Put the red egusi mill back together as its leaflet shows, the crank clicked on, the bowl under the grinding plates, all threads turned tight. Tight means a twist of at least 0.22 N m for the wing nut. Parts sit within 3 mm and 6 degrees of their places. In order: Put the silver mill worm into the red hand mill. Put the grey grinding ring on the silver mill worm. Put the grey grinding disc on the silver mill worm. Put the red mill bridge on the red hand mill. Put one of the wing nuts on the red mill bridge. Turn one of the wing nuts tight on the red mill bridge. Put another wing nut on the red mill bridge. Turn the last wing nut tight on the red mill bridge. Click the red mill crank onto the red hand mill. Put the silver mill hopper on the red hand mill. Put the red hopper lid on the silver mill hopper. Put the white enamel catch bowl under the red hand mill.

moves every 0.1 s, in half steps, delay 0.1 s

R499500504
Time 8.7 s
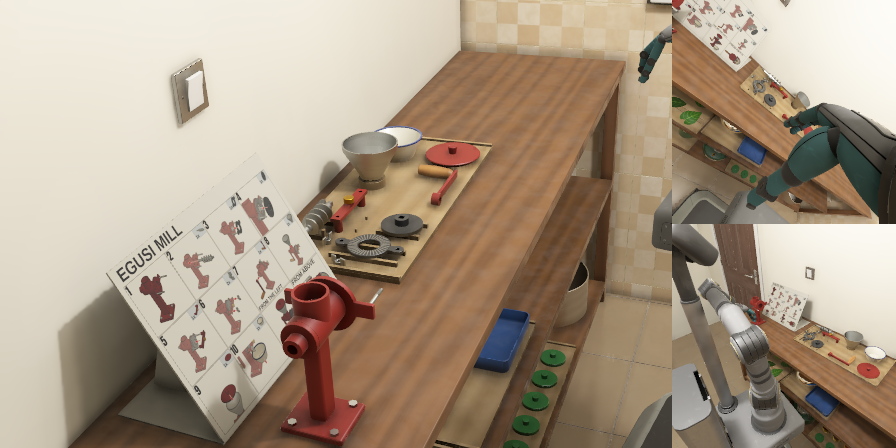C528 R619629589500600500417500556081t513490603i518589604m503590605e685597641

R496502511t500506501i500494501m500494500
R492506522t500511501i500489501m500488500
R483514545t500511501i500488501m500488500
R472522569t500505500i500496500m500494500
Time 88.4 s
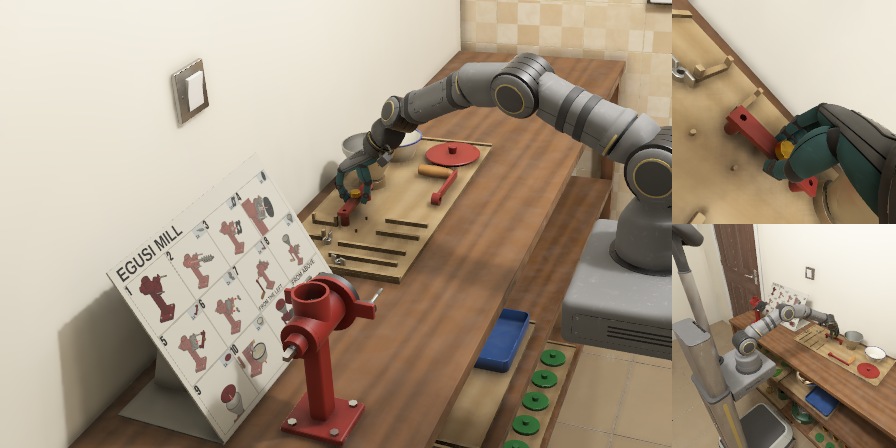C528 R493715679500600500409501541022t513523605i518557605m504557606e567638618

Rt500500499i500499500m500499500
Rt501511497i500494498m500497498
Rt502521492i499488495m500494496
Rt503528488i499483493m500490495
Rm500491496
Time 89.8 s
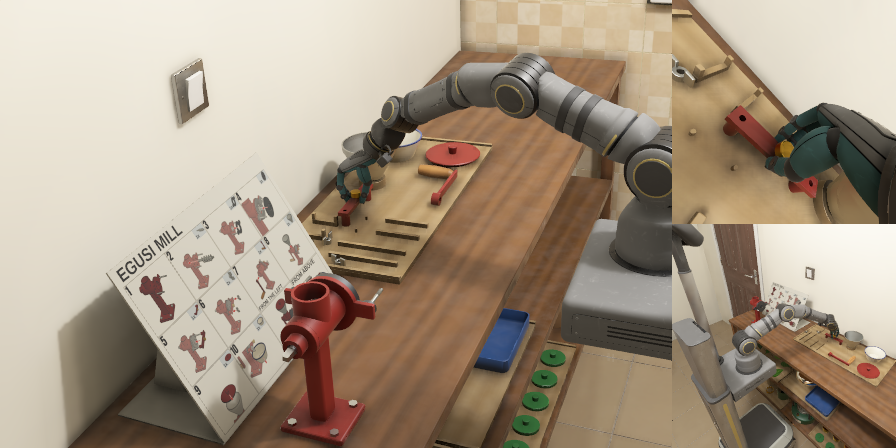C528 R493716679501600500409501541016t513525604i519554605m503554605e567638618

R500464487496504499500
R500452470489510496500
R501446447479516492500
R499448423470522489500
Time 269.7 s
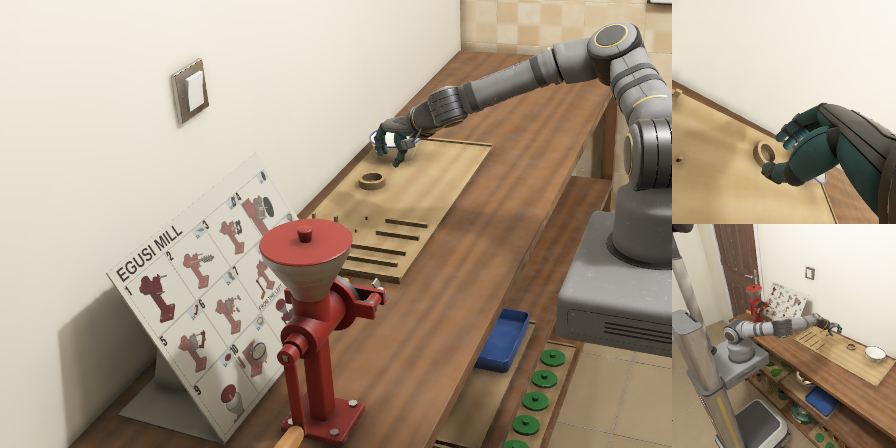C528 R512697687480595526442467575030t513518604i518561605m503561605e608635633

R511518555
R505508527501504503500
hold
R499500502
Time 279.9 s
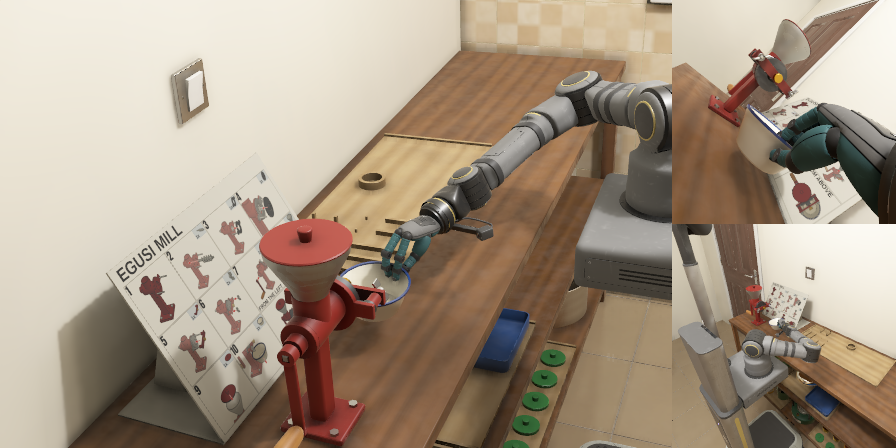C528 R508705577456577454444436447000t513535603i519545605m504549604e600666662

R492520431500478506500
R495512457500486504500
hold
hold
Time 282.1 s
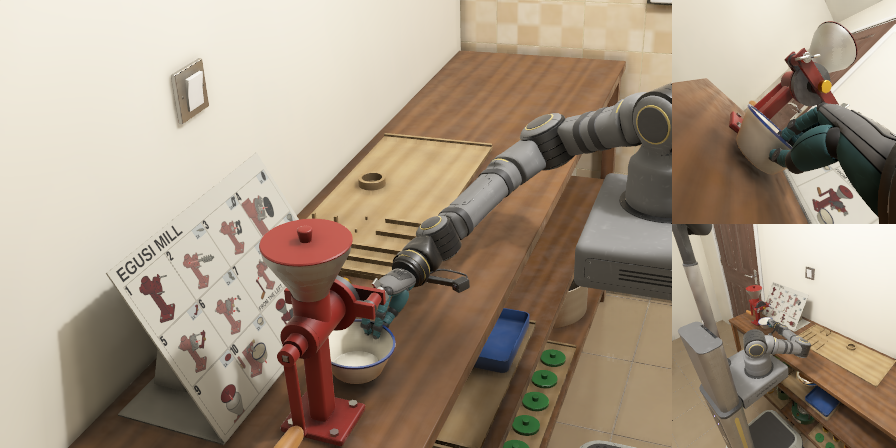C528 R497714554458573447454432443000t514535603i519545605m504548604e585678648

R487512482
R491508490
hold
hold
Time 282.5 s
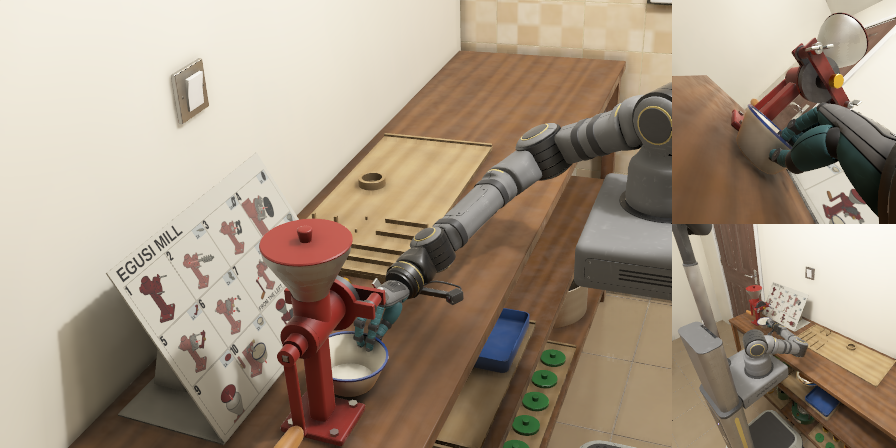C528 R495716551457573447454432443000t514535603i519545605m504548604e582681643

hold
R501500503499498502500
R501502503
R500504504499496502500
R500502504497496501500t503512496
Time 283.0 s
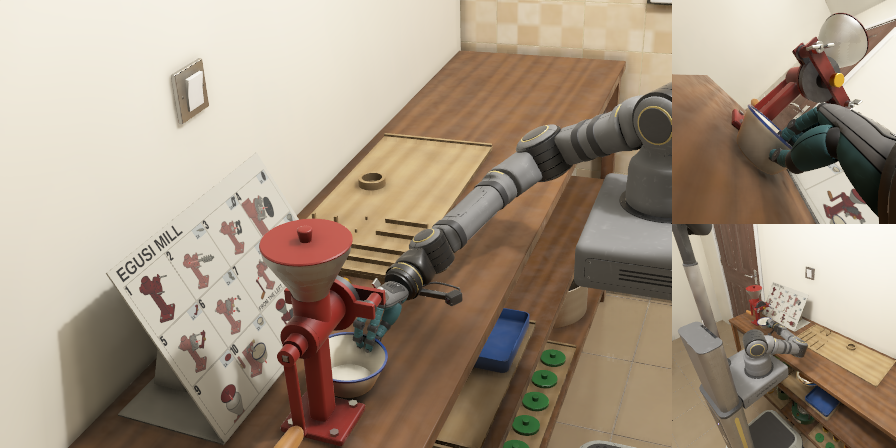C528 R495717551457573446455431443000t514535603i519545605m504548604e582681642

R500502504
hold
hold
hold
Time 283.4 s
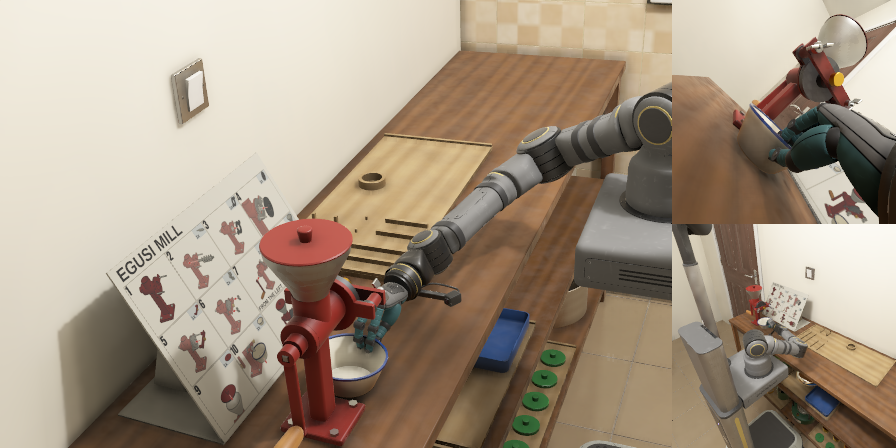C528 R495717552458572445456431443000t514535604i519545605m504548604e582682642

R499498502503500499500
R499498504
R499498504505498498500
R499498504
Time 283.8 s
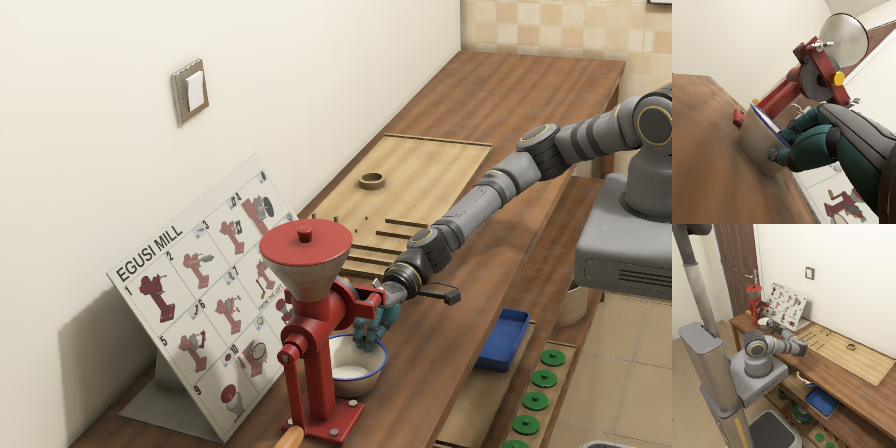C528 R495717552459573446456432442000t514535604i519545605m504548604e581680643

hold
hold
hold
Rt501506498i498494498m500497499
Rt500501500i500499500m500499500
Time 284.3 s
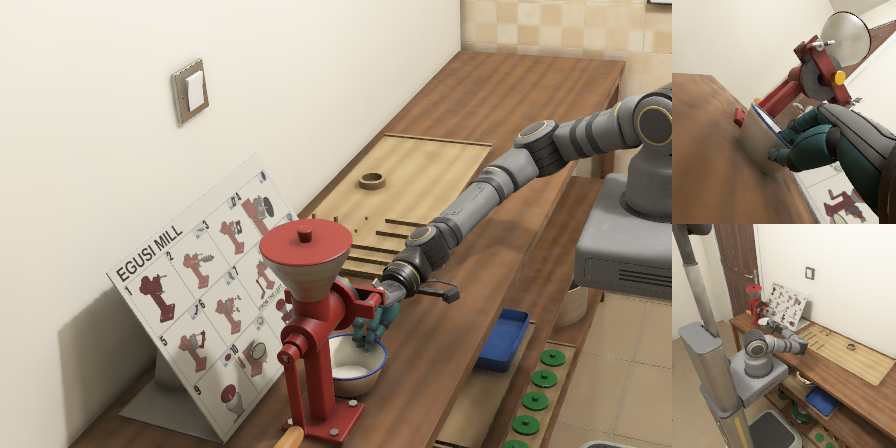C528 R494717552459574446456433441000t514535604i519545605m504548604e581679643

Rt500499500i500501500m500501500
Rt500498500i501501500m500502500
Rt500498499i500502499m500503499
Rt500497500i500502500m500503500
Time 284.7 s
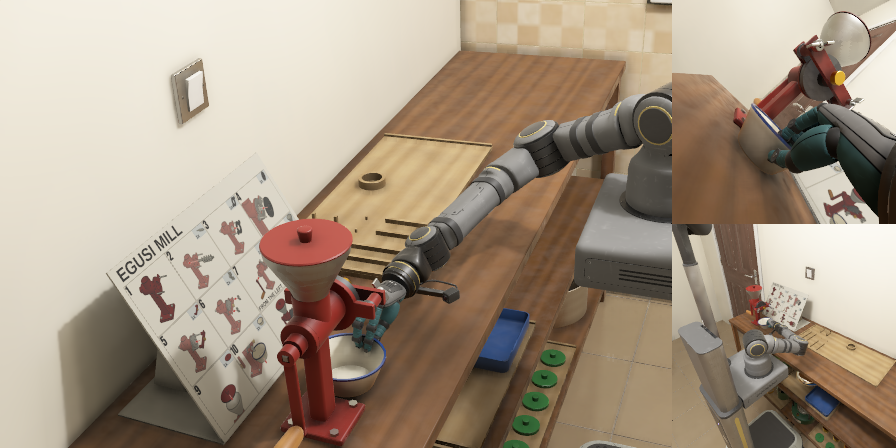C528 R494717552459574446456433441003t514533604i520547606m504550604e581679643

Rt500489500i500510499m500509500
Rt499487501i499512500m500511501
Rm500508501
Rm500502501
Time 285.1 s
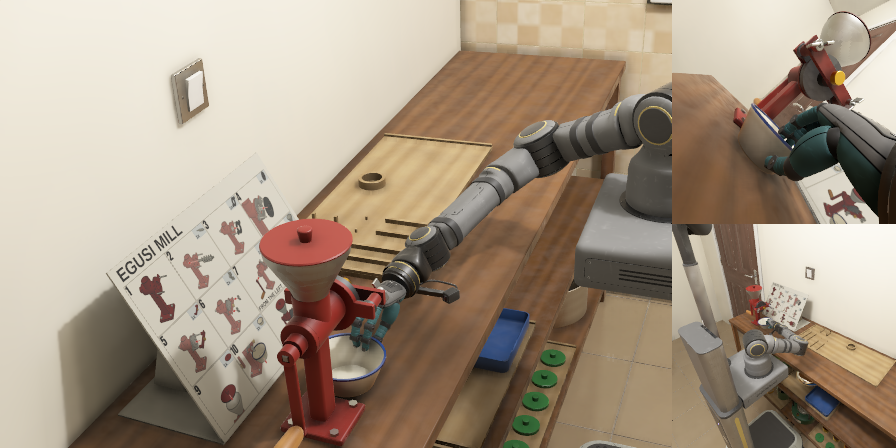C528 R494717552459574446456433441022t514523604i519557605m504559604e581679643

Ri499501500
Ri499500500
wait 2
R501498503
R503494503
R507490509
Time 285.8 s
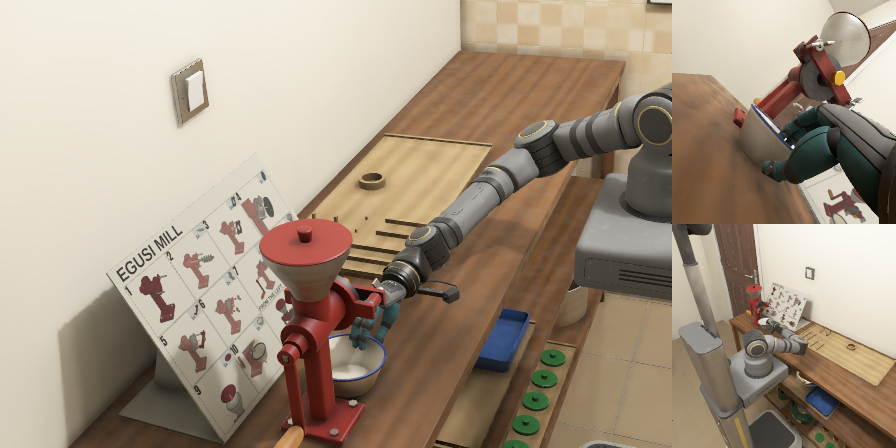C528 R495717552459574446456433441027t513520605i518560605m504559605e581679643

R511482515
R518476526
R526470538
R537468548
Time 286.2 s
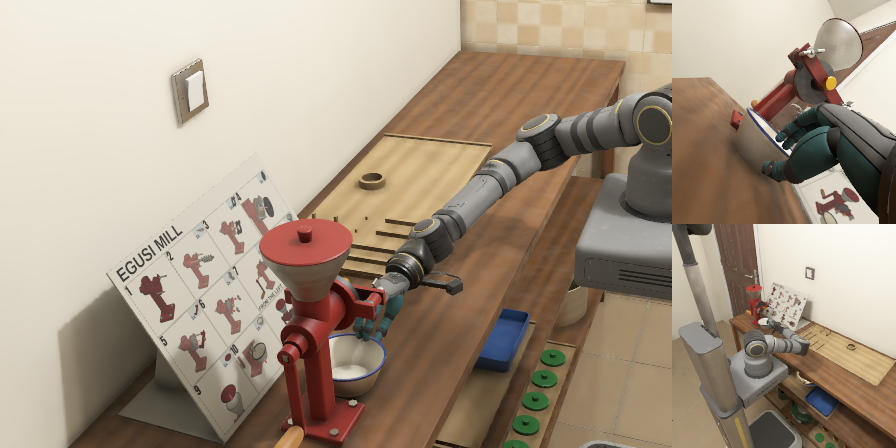C528 R497713556459574447456433441027t513519605i518560605m504559605e583676647

R545466557
R546470560
R543472557
R534478547
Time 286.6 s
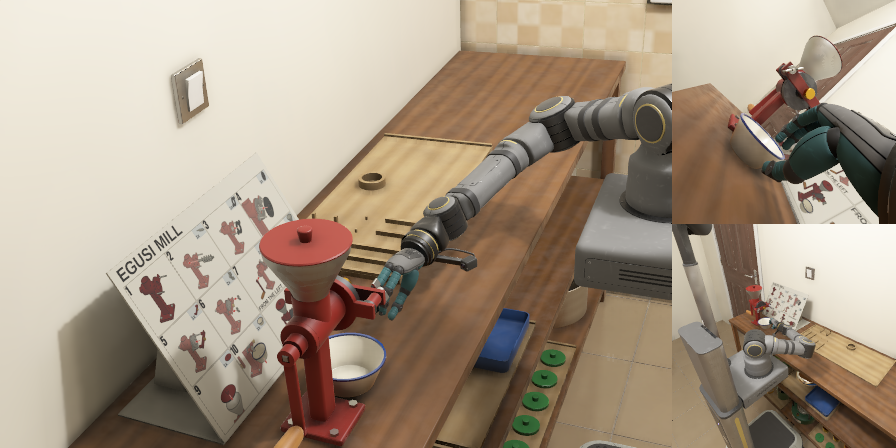C528 R505708566459574447456433441027t513519605i518560605m504559605e592671656

R525484535
R516490521
hold
hold
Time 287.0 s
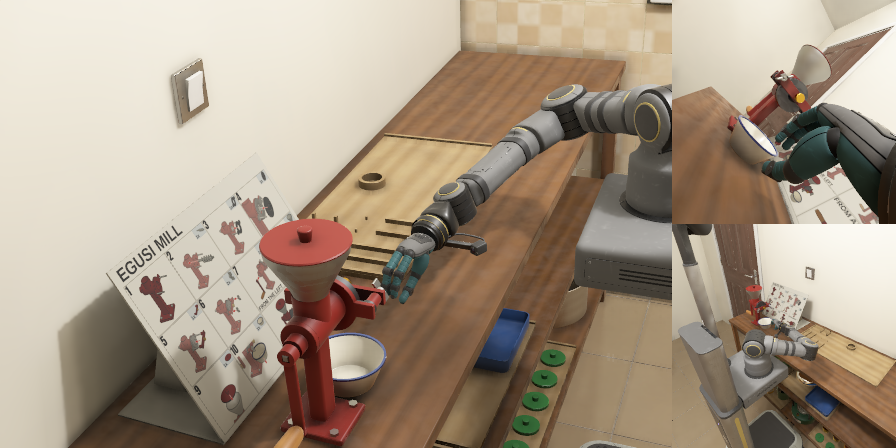C528 R508706571459574447456433441027t513519605i518560605m504559605e596669660

R499498502
hold
hold
hold
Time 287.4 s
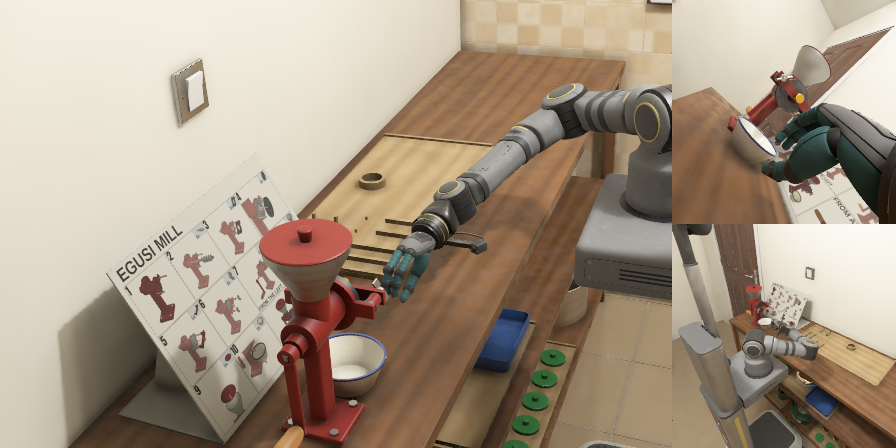C528 R508706571459574446456433441027t513519605i518560605m504559605e596668660

hold
hold
hold
hold
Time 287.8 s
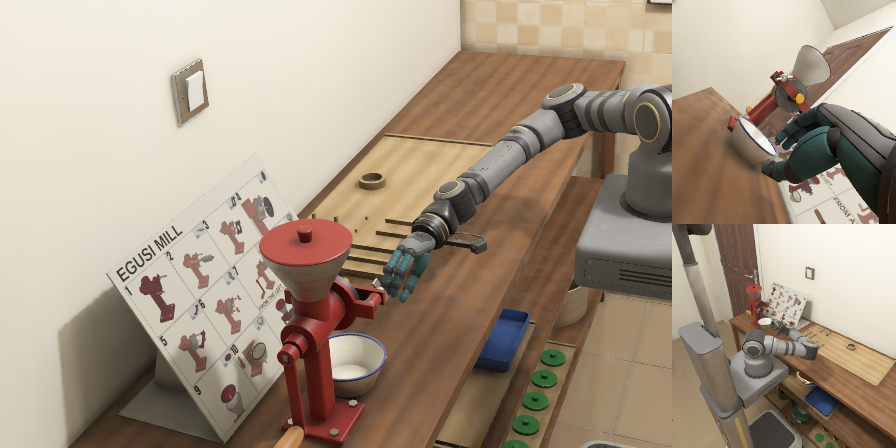C528 R508706571459574446456433441027t513519605i518560605m504559605e596668660

done
